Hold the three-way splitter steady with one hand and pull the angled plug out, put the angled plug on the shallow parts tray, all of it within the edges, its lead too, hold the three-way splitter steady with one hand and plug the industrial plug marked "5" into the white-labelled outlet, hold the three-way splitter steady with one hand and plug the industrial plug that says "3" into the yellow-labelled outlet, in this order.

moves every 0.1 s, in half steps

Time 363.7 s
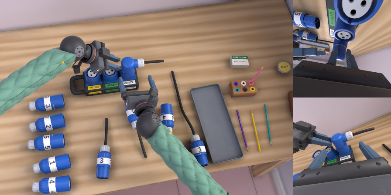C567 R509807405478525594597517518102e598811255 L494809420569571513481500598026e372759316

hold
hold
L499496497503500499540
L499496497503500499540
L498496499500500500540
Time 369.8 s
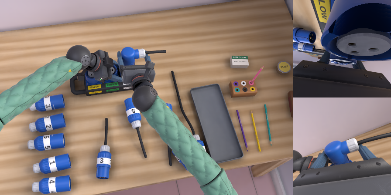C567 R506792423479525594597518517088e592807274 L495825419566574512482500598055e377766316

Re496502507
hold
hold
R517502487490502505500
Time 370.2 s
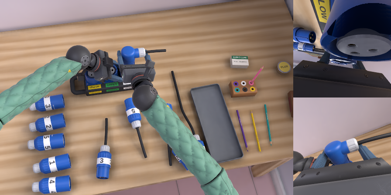C567 R506791423479525594597518517088e592806275 L495825419567573512482500598055e376766316

R539512479479506515500
R563518470470510526500 L501502494
R574526463463512529500
R580526462461514530500e526456465
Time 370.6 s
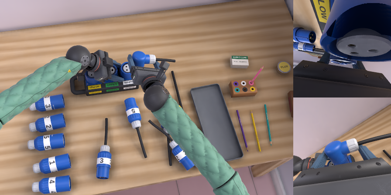C567 R517796419479541589593536506088e601791267 L495825419567573512482500598055e376766316

R581526460458518530500e503528472
R582536459457520532500e495554474 L500502496501500498500
R593536456454526533500e500532474
R599536453450530532500e503514480
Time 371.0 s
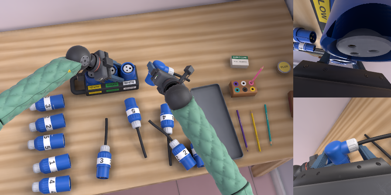C567 R535802411479561576582554479088e602797259 L496825419567573512483500599055e376767316

R606538450445536532500e503510483 L499502497
R607540448444538529500e504500490
R607538448444542527500e505488496
R608538447444546522500e506482499
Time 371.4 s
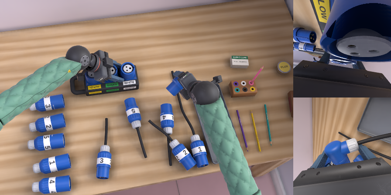C567 R557811401481583553558553438088e603799255 L496825419567573512483500599055e376767316

R607536448447548517500e508472502
R605538447447548514500e509464505
R604534449449548511500e508458510
R598530452452546506500e508452514
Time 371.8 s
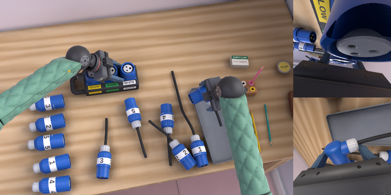C567 R579819391485595525526529408088e604795254 L496825419567573512483500599055e376767316

R576524460462538500500e507456516
R553516471472526499500e503466514
R527506483484514499500e502472513
R508500491e501480510
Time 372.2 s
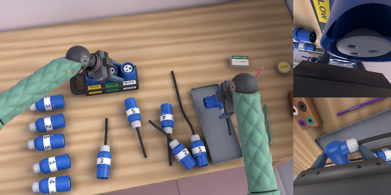C567 R592823385487599508506509401088e605790256 L496825419567573512483500599055e376767316

Re501484506
Re501486506
Re501484506
Re501484506
R499498497e500486507
R498512496499500502500e501488503
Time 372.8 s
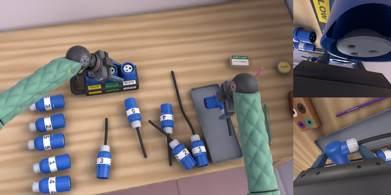C567 R592823385487599508506508401088e605790256 L496825419567573512483500599055e376767316

R496528495498502503500e500492504
R497542493497502505500e499496506
R497546493496502507500e498498508
R495538492e498500508
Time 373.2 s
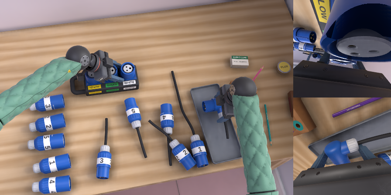C567 R592833384484599505504506400088e605792255 L496825419567573512483500599055e376767316

R496526495499500502500e499496506
R498510496e499492509
R498500496e500488512
Re500488512
hold
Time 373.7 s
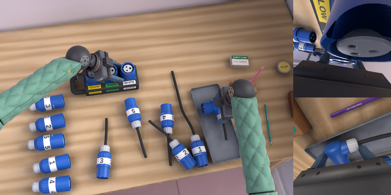C567 R591836384483598505504506400088e605793255 L496825419567573512483500599055e376767316

R497520498500500500514
hold
hold
hold
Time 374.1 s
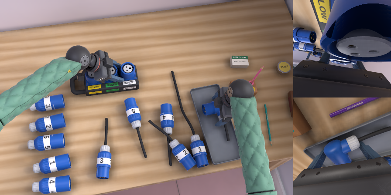C567 R591837384484599504504505400102e605792255 L496825419568573512483500599055e377767316

R498506496
R500492496
R503474495
R506446494e501484506
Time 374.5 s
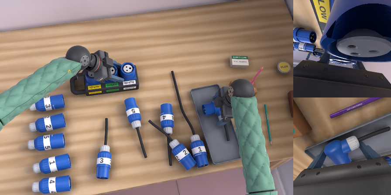C567 R592836384484599504504505400102e605792255 L496825419568573512483500599055e376767316

R509426494e504470509
R509432494
R506450494
R502472497
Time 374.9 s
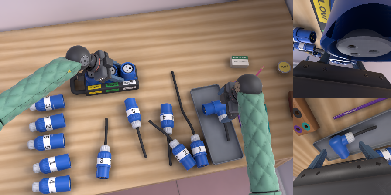C567 R594824384483598505504506400102e605790255 L496825419568573512483500599055e376767316

hold
R498496496
hold
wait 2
R496496495
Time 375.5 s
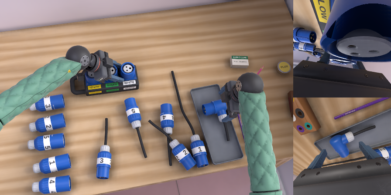C567 R594822384483599505504506400102e605789256 L496825419568573512483500599055e376767316

hold
R496498495
hold
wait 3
R495496497500498500500
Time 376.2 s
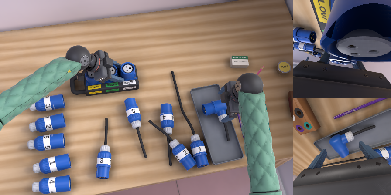C567 R594823383483599505504506400102e605790255 L496825419568573512483500599055e376767316

R491496499500496500500
R485494502503494499500
R479494504503490499500
R474494505504488498500e498486515
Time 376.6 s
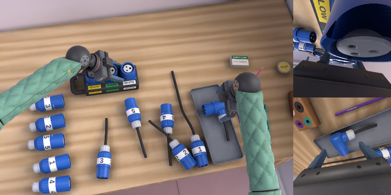C567 R591822384484599505509507401102e605789256 L496825419568573512483500599055e376767316

R466492505504484498500e497488517
R461494506504482498500e496486521
R457492509505480496500e496482521
R453492508508478495500e496484521
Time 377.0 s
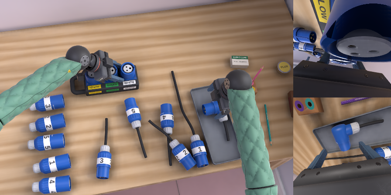C567 R584822387485599506521509403102e604788259 L495825419568573512483500599055e376767316

R448490508508476495500e496482521
R445492509508474495500e496482521
R441490508508470495500e495480527
R440492506508468495500e494484525
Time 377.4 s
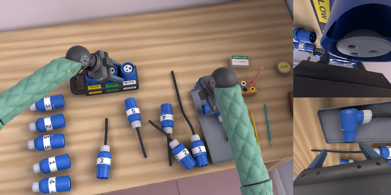C567 R573821389488599509540513409102e604787262 L495825419568573512483500599055e376767316

R437490503508468495500e493486526
R435488502509466494500e493484526
R436488501509466494500
R436488498509466494500e494490522
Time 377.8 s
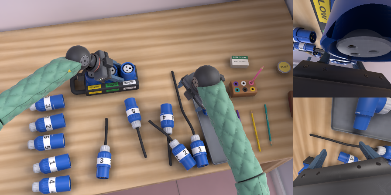C567 R561819391490599511559515420102e603783265 L495825419567573512483500599055e376767316

R435488495509464494500e494488522
R436488493509464494500e493496519
R434488492509464494500e490502524
R436490489510464492500e490510520
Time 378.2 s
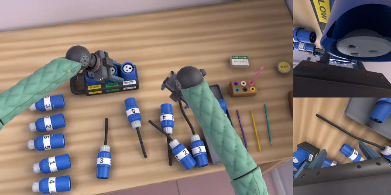C567 R546818391492599514580515442102e603777268 L495825419567573512483500599055e376767316

R440490487510462492500e490508520
R439492484507464493500e490510520
R442492483507466493500e490510520
R445492483507466493500e492508516
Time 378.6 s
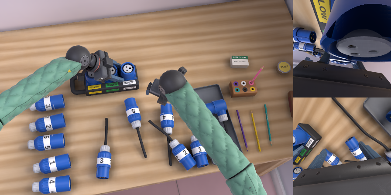C567 R535817388494598518592513462102e602774270 L495825419567573512483500599055e376767316

R449494480506466494500e493502515
R453494478506466494500e495502511
R455494477506468494500e495502511
R457496478506470494500e495504511
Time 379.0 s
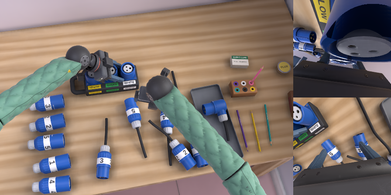C567 R524816384494598521599508489102e602772271 L495825419567573512483500599055e376767316

R460496478506472494500e493506512
R464496478506474494500e494506510
R469498478503478495500e499500506
R472498480502480497500e498500508
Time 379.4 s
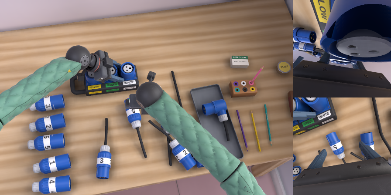C567 R516816380494597523600504508102e602770272 L495825419568573512483500599055e377767316

R475496483502482497500
R478498482502482497500
R480498483502484497500
R485498486504488498500e496502507
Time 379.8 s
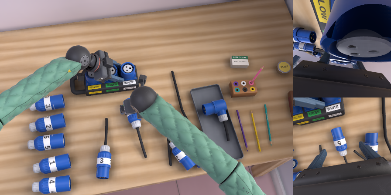C567 R511816377493597524598501521102e602769272 L495825419568573512483500599055e377767316

R487498487503490499500e497498505
R490496489501492498500e500500504
hold
R498496496
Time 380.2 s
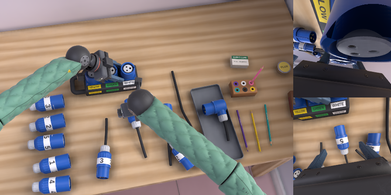C567 R510817375493597525596500527102e602768272 L495825419568573512483500599055e377767316

hold
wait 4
R500496500
hold
hold
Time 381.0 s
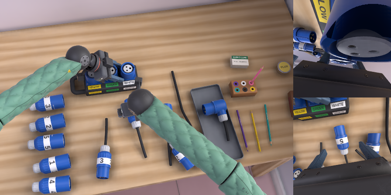C567 R510817375493597525596500526102e602768272 L495825419568573512483500599055e376767316

hold
R501512491502500501466
R501530487
R501548487
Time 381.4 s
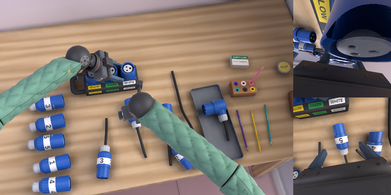C567 R510820374493596525596500526101e603767270 L495825419568573512483500599055e377767316

R499556490
R498550496
R496542502
R496534507
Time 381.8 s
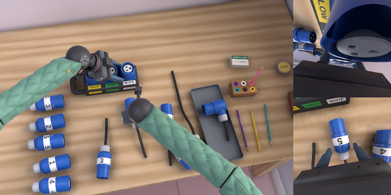C567 R510832374493597525596500526068e603768271 L495825419568573512483500599055e377767316

R497528505
R498514503
hold
hold
R499496497
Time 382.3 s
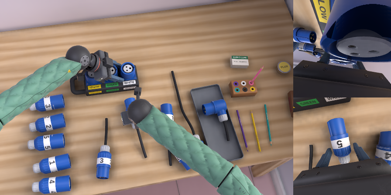C567 R510835375493597525596500526068e602770272 L495825419568573512483500599055e376767316

R499496497501500498460
R499496497500500500460
R499496497500500500460
R498496499500500500460
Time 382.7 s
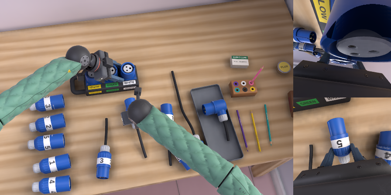C567 R510835375493597525596500526050e602770272 L495825419568573512483500599055e376767316

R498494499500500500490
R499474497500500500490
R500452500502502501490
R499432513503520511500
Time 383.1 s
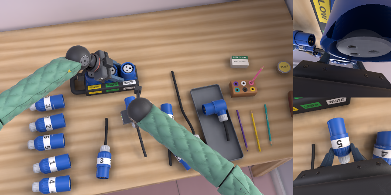C567 R510832375493597525596500526050e602769271 L495825419568573512483500599055e376767316

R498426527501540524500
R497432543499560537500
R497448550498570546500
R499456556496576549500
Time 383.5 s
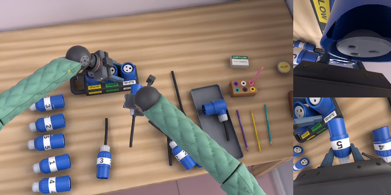C567 R509818383481593530596524487050e603768271 L495825419568573512483500599055e376767316

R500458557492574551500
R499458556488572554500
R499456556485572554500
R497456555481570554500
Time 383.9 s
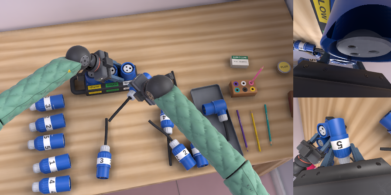C567 R509810395464586537561551440050e602768272 L495825419568573512483500599055e376767316

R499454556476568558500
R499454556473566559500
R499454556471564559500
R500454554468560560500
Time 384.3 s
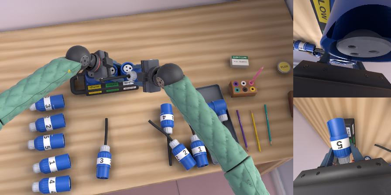C567 R509803406451577541510552415050e600772275 L495825419568573512483500599055e376767316

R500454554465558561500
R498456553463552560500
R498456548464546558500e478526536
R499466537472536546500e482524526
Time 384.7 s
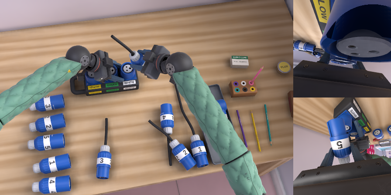C567 R509793419436562545453515413050e597776280 L495825419568573512483500599055e376767316

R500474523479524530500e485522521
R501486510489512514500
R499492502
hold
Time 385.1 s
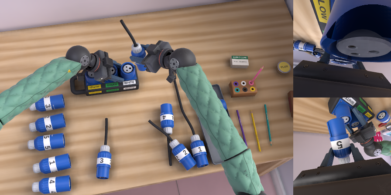C567 R510790423433557547443500418050e596777282 L495825419568573512483500599055e376767316

R498496496502500501500
hold
R499496497
R497496498
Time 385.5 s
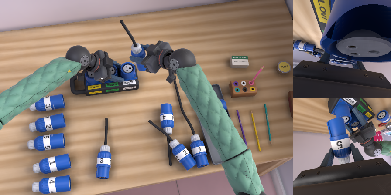C567 R509790422433557547443500418050e597777281 L495825419568573512483500599055e376767316

R488498497506500509500
R477498495513500517500
R465500492522500530500
R459500491527502536500
